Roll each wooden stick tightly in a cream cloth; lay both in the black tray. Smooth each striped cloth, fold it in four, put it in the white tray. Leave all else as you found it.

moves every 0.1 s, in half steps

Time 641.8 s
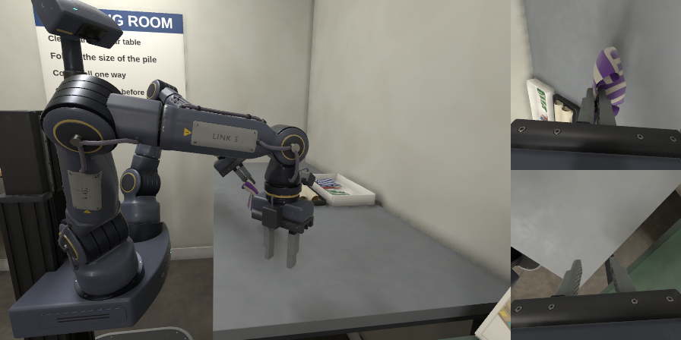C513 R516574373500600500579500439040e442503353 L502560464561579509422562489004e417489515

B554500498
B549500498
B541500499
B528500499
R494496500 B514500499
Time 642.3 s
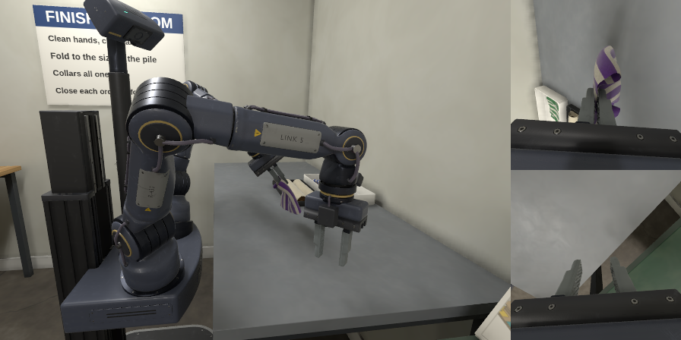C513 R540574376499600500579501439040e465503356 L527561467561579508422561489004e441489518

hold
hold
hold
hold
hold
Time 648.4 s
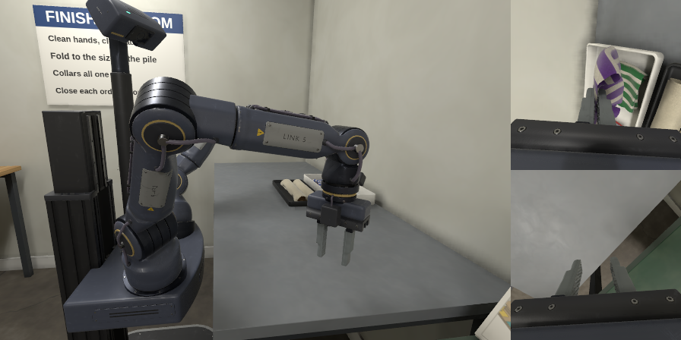C513 R541574376500600500579501439040e466503356 L589555536569572509429569490004e470508534

L541508535500504494500
L544512531500508494500
L545516533500510494500
L544518531501510496500
L543516526501510496500
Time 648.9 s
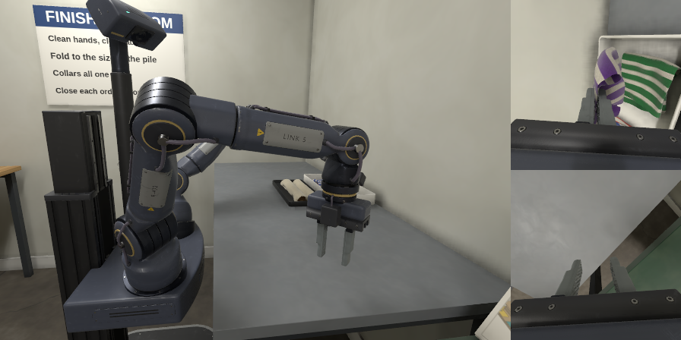C513 R541574376500600500579500439040e466502356 L602559545572569504431572495004e481520538

L537516523501510496500
L530512519501508496500
L522508514501504496500
L511502507
hold
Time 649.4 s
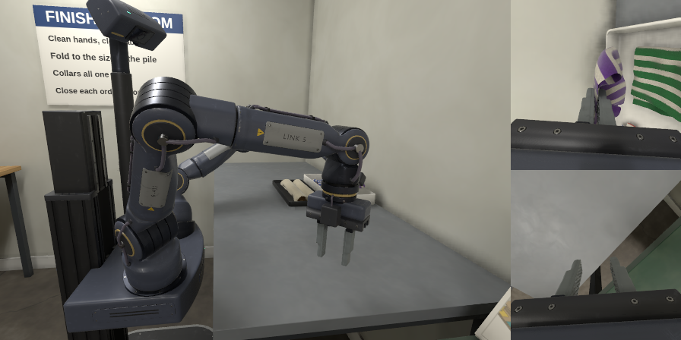C513 R541574376499600500579501439040e466502356 L610563549574567500433574499004e488531537

L497498499
L497498499500502500500
hold
hold
hold
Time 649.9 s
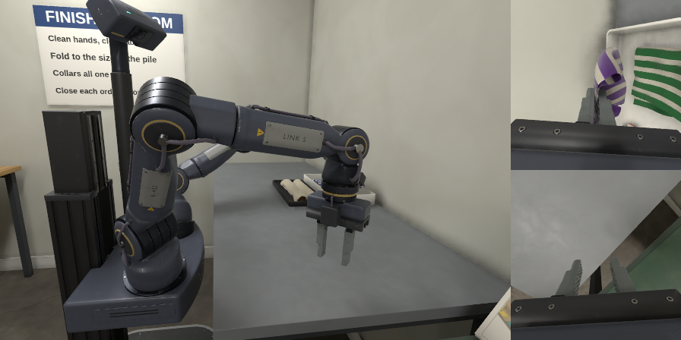C513 R541574376499600500579501439040e466502356 L610563549574567500433574500004e489531537

hold
hold
hold
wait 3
L503504501499504498500
L507508502501506497500
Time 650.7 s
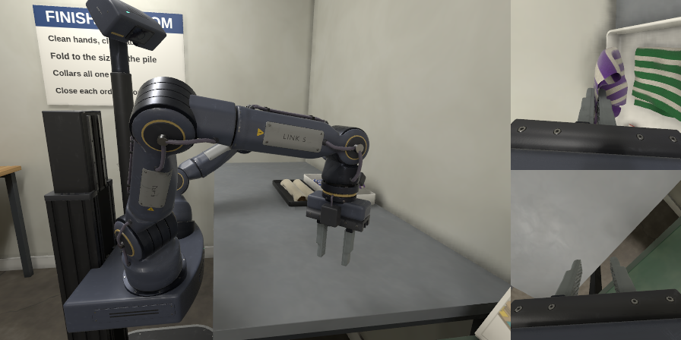C513 R540574376499600500579501439040e466502356 L610564549575566498434575501004e489532538

L512514504501510496500
L512516504499512496500
L508518506499510496500
L505518502501508496500
L503518501
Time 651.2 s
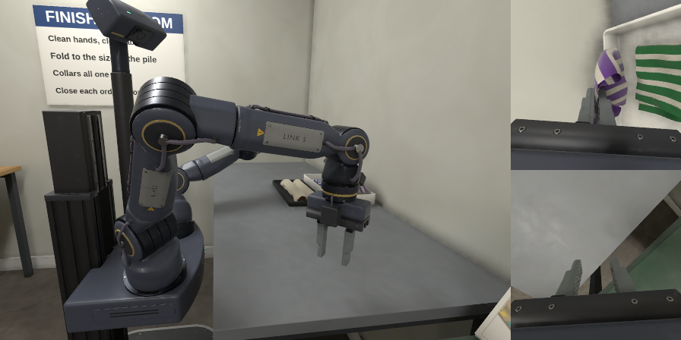C513 R541574376499600500579501439040e466502356 L613569550576564492436577507004e492539538

L499518498500502500500
L497520499500502500500
L496522499500502500500
L496522501
L496520499501500502500
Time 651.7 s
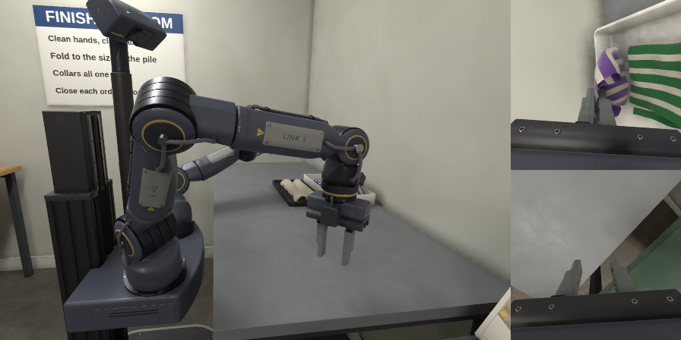C513 R540574376499600500579501439040e466502356 L613575550576564491436577507004e492541540

L490518497501496504500
L487518498500492506500
L482518498501492508500
L480518496501492510500
L480516496501490510500
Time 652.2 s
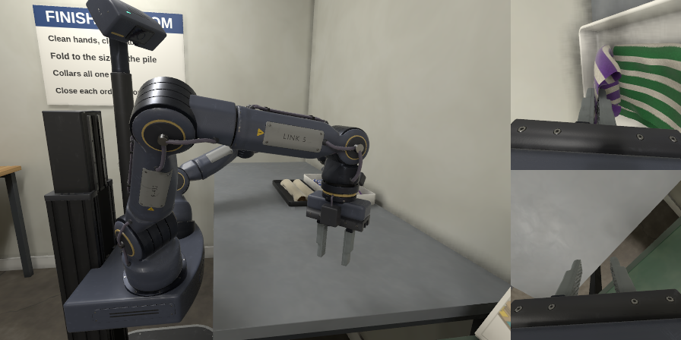C513 R540574376499600500579501439040e466502356 L610580550571570497430572503004e490538541

L482516498499490511500
L482516496499492511500
L480518496499492511500
L478516497500492513500
L478514497500492513500
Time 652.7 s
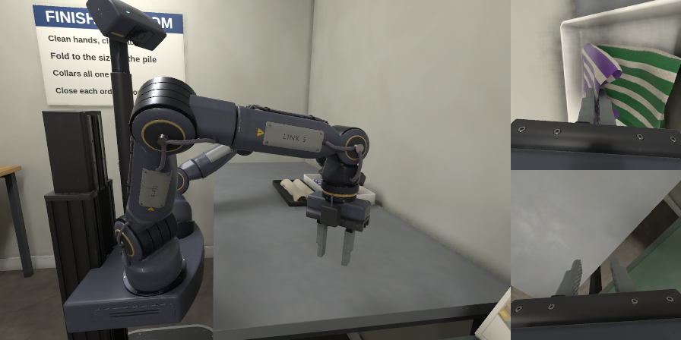C513 R541574376499600500579501439040e466502356 L605585549564577502423564497004e489534539

L480512496499492511500
L478512497499492511500
L478512497499494511500
L480512496499494509500
L482510498499496509500
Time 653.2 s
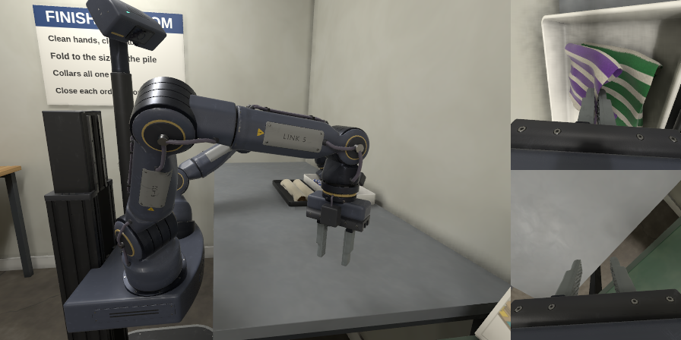C513 R541574376499600500579501439040e466502356 L600589548556582505418557491004e489532538

L480508498499496509500
L482508498499496509500
L484506497501496508500
L487504498500496506500
L489504498499496504500
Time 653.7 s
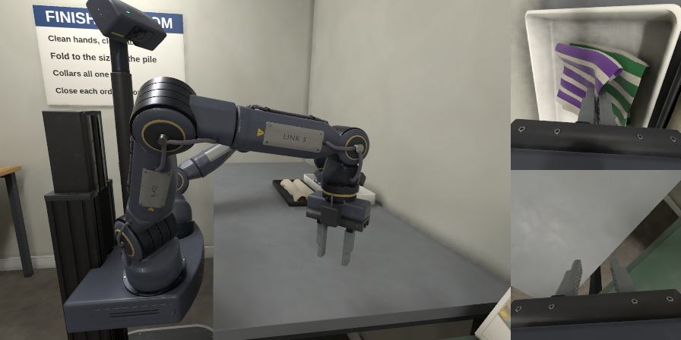C513 R541574376499600500579501439040e466502356 L596591547550586507415551489004e489531536

L492502501
hold
hold
hold
L500498500499500503510
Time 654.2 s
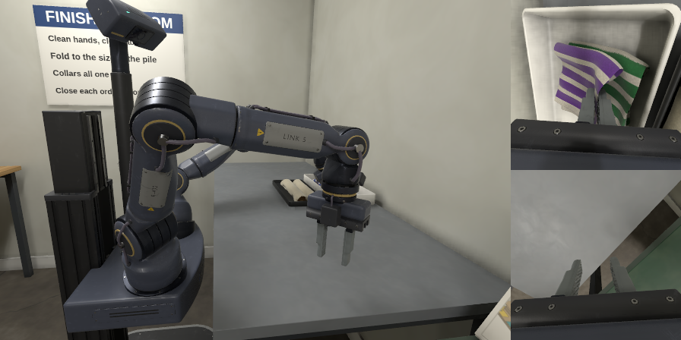C513 R541574376499600500579501439040e466502356 L596591547550587507414550487004e489530536

L502498499499500503515
L502496499499500504500
L498494501499500509534
L493492498498500518500
L487490498498500524517
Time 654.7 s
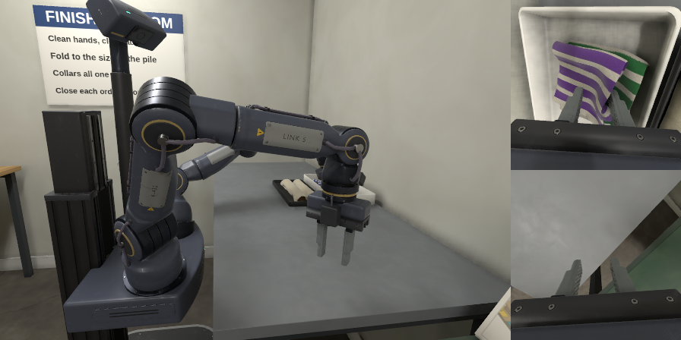C513 R540574376500600500579500439040e466502356 L596590547540591506410541487040e493536533

L484486497498500520500
L482480498499500509500
L482474498
L482470498
L480466496
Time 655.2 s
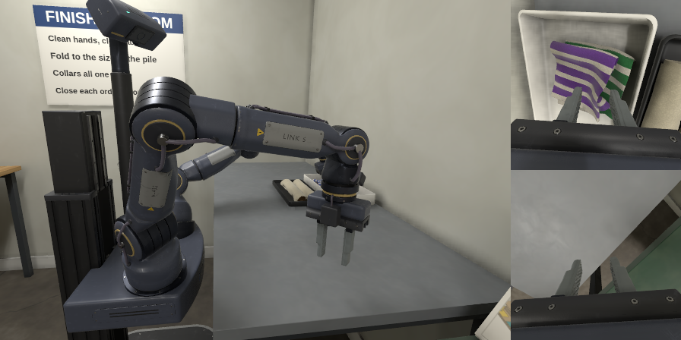C513 R540574376499600500579501439040e466502356 L592585547534594505407534486040e495536530

L476460498
L473454494
L468450488
L466452482499500503500
L464460476499502504500
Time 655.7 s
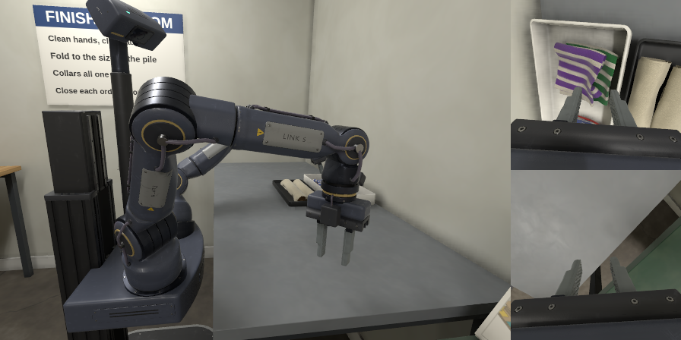C513 R540574376499600500579501439040e466502356 L584572544533594505407534486040e487524532

L466466467498500507500
L463470460498500511500
L467478460498500511500
L473482465499500511500
L484488478
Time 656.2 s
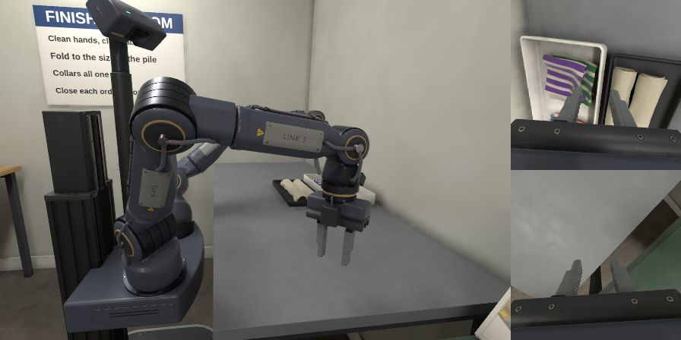C513 R540574376499600500579501439040e466503356 L576566534525597504404525486040e484518529

L494494494499500503500
hold
hold
L507504508501500497492
L516508516502500493483
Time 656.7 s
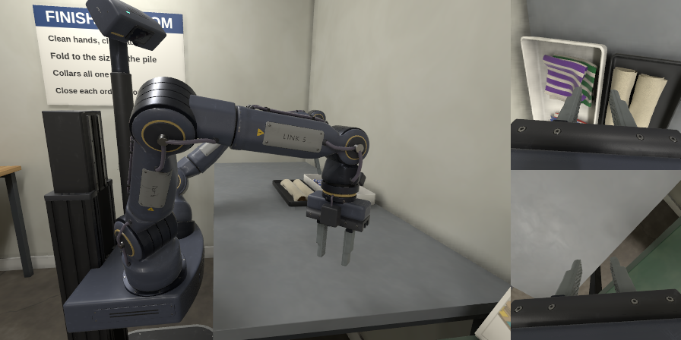C513 R540574376499600500579501439040e466503356 L577566535525597504404526486040e484518529

L523512524501500491500
L528514526501500489472
L531516530501500489500
L532518531502500487481
L529518530502500489500
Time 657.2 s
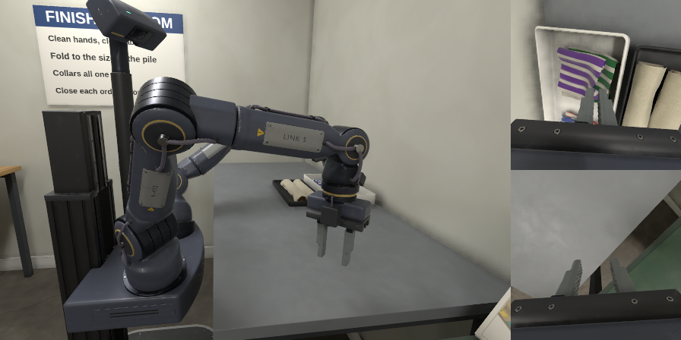C513 R541574376499600500579501439040e466503356 L585570541534594505407534486006e487523531

L527518529503500490500
L521518525501500491500
L516520522500500494494
L515522520501500496500
L515522518501500496500
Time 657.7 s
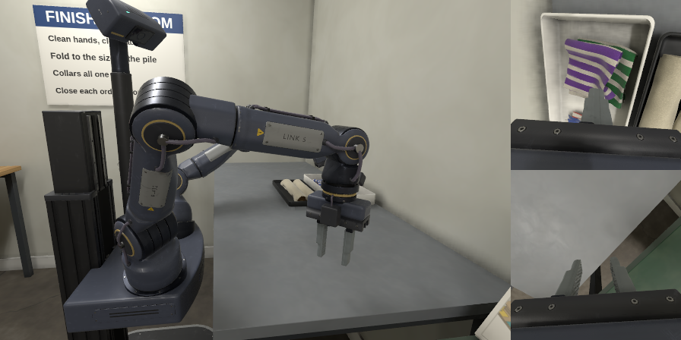C513 R541574376499600500579501439040e466502356 L592577548540591506409540487000e491529532

L510524518
L510524516501500497500
L508524512501500497500
L503520508
L499518503
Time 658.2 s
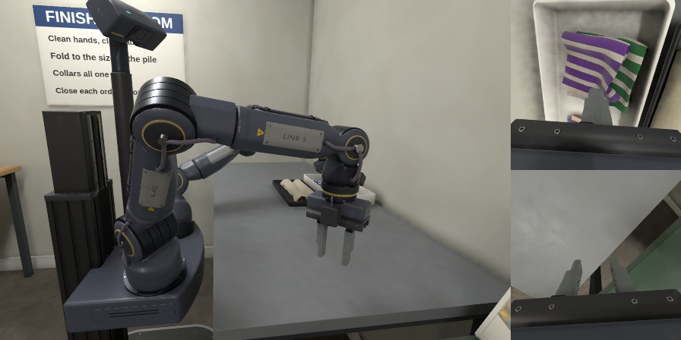C513 R541574376499600500579501439040e466502356 L594583552541591506410542487000e493534533

L498516501
L496514499
L494512500
L494510500499500498500e494500513
L494512500e496502512
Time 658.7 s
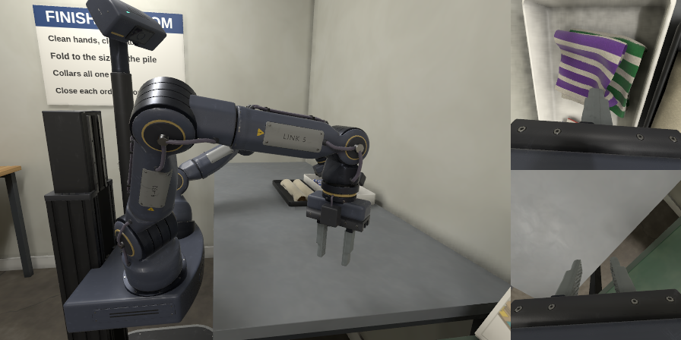C513 R540574376499600500579501439040e466502356 L593587552542591506410542487000e491534535

L494512500e498502507
L493510498e498500505
L493508498
L491508499
L491510499
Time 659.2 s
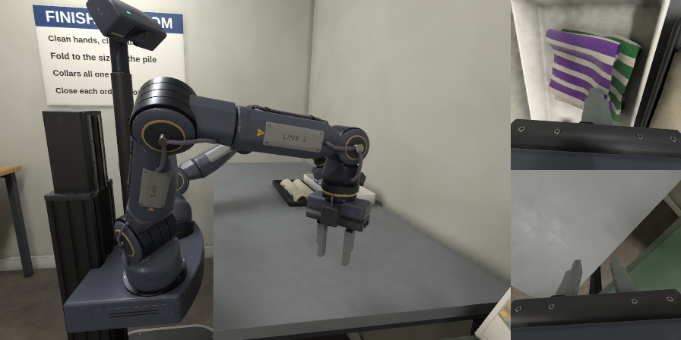C513 R541574376499600500579501439040e466503356 L592590551542591506410542487000e490533537

L491508499
L491506499
L494504500
hold
hold
hold
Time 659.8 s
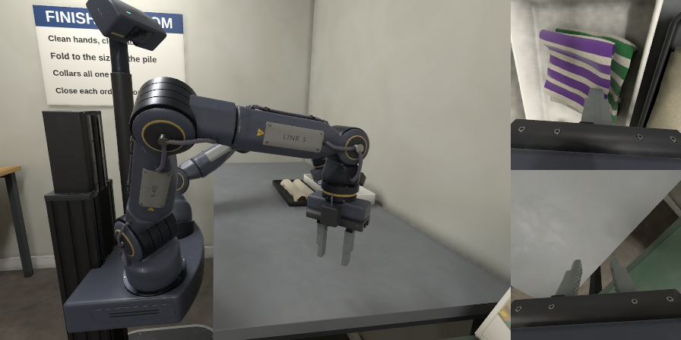C513 R541574376499600500579501439040e466503356 L591592551542591506410542487000e488532538

L497494499
L496490499
L496484499
L496482499
L496480499
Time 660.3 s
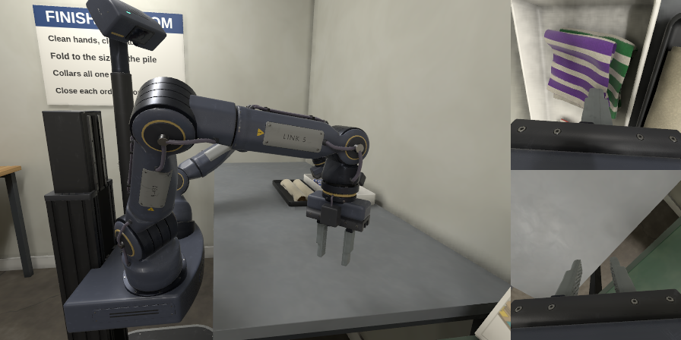C513 R541574376499600500579501439040e466503356 L590589551542591506410543487000e488531538

L496478499500500500510
L493474498500500500506
R498498501500500500509 L490468497501500502515
L485458494
R498500501500500500520 L480452492499500504522
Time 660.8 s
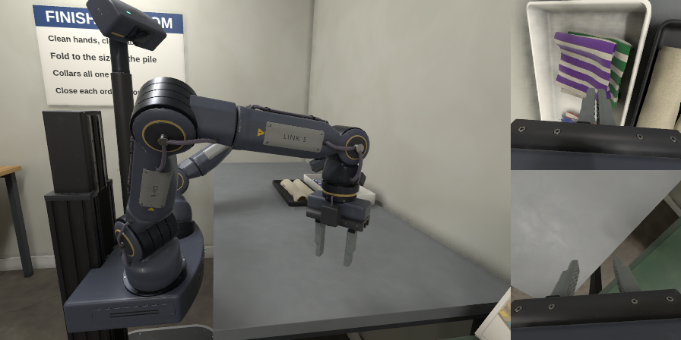C513 R541574376499600500579501439056e466503356 L588580550541591506410541487002e486527537

L473452490498500507500
R497498499500500500512 L468450488499500509540
L457454481499500509531
R498498501500500500514 L447456476498500511538
L437460471498500513500
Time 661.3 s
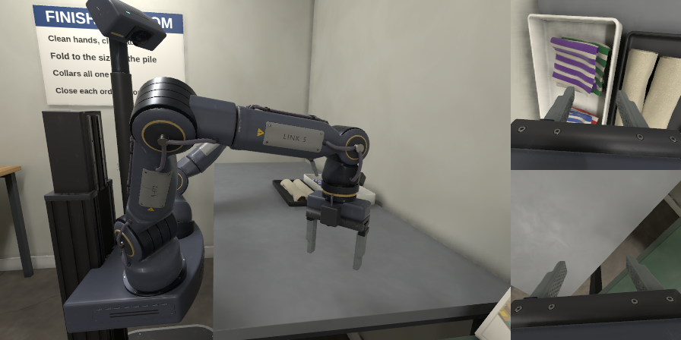C513 R540574376499600500579501439086e466503356 L577568545533594505407533486068e481519536

R500500500500500500511 L426460464499500515525
L419464460497500516500
R497498499499500498505 L418470463496500514510
L421478466498500513500
R498498501500500500503 L423486467498500513506
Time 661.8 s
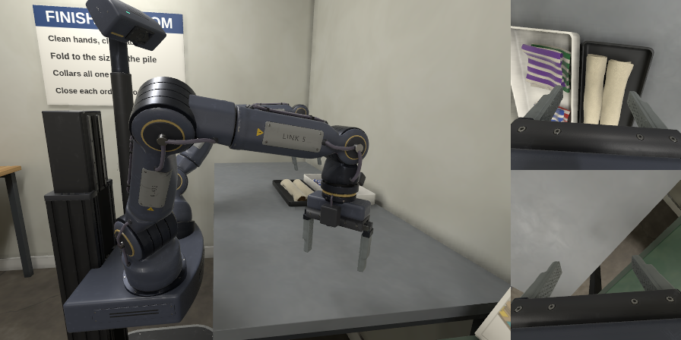C513 R540574376500600500579500439105e466502356 L556560535520598503403521486100e467506535

L423492465498500511500
L419492466498500511504
L419492468497500510500
R498498501500500500504 L422494470497500510504
L425494471499500509500
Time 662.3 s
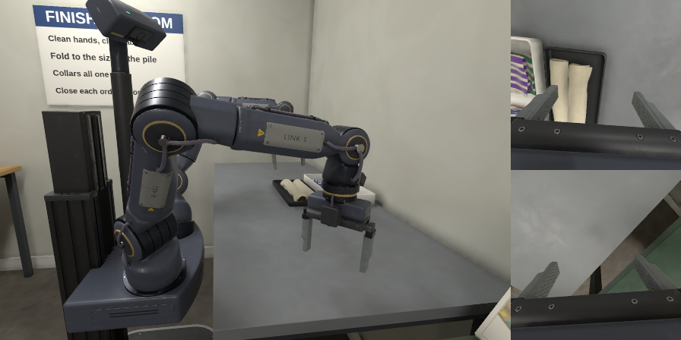C513 R541574376499600500579501439109e466503356 L537559527512599502402512486108e452497534

L434494474499502509500
L444496479498502507500
L459496484499500504500
L476498491
L490498497499500503500
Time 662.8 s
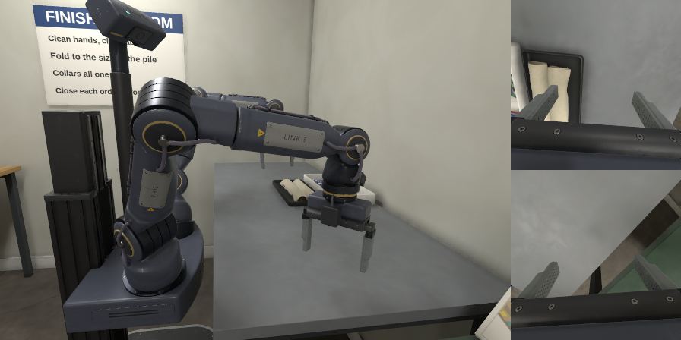C513 R541574376499600500579501439109e466503356 L524558522507600501401508486108e442494533

hold
hold
L498500501
hold
hold
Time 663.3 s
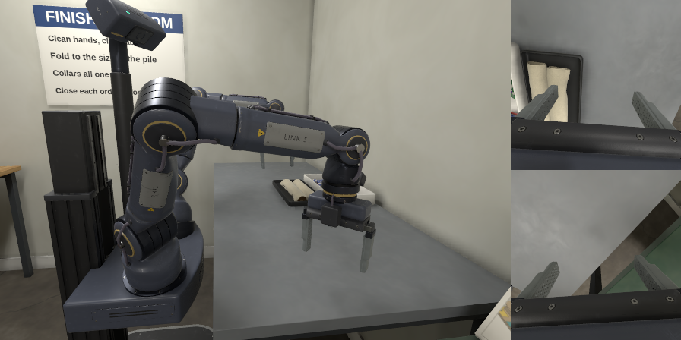C513 R541574376499600500579501439109e466503356 L524558522507600501401507486108e443494533

R497498499
hold
hold
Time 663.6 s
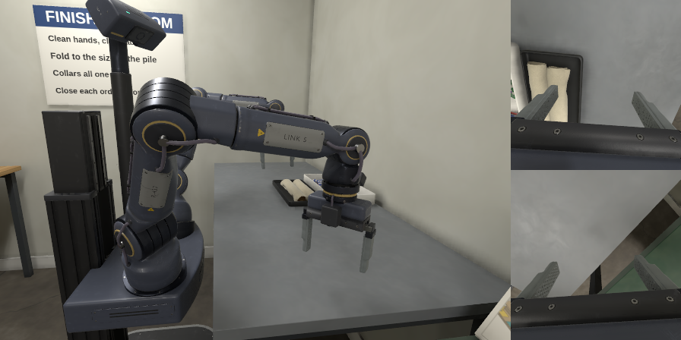C513 R541574376499600500579501439109e466503356 L524558522507600501401507486108e443494533

hold
hold
hold
hold
hold
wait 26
done
